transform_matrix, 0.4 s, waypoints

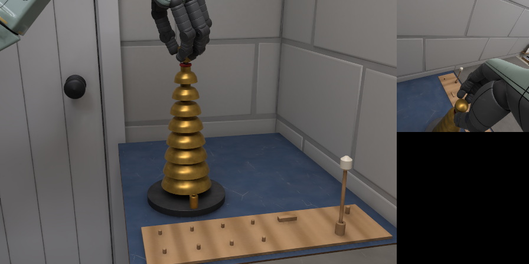R 594 -4 306, 24 19 -95, 60 -80 0, 28, tips 15 33 148, 28 80 150, 5 81 150, -16 74 145. Base. Camera 411 -748 400, 26 91 -32, 96 -27 0
matrix: 0.760 0.602 0.245 0.594 0.573 -0.798 0.186 -0.004 0.307 -0.001 -0.952 0.306; gripper: 0.028; thumb: 0.015 0.033 0.148; index: 0.028 0.080 0.150; middle: 0.005 0.081 0.150; ring: -0.016 0.074 0.145
base: 0.000 0.000 0.000

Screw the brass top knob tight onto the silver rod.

matrix: 0.407 0.904 0.129 0.593 0.860 -0.427 0.278 -0.006 0.307 -0.003 -0.952 0.306; thumb: 0.018 0.033 0.149; index: 0.028 0.080 0.149; ring: -0.016 0.080 0.145
